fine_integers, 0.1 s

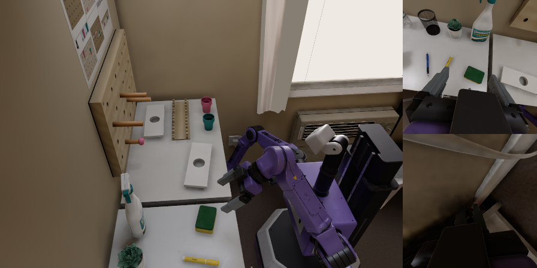R 428 -654 124, 44 -57 -69, -48 51 -72, 18. L 491 185 953, 71 0 -71, 0 -100 0, 94. Base. Camera 586 750 1723, -4 -74 -67, -100 6 -2
42775,-65387,12407,-9534,25277,-11030,1761,49066,18499,95272,-29012,41,-12051,9400,0,0,0

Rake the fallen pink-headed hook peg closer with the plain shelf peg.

43039,-65406,11572,-9345,25078,-11099,0,49070,18501,95266,-29008,38,-12050,9400,6,-1,5
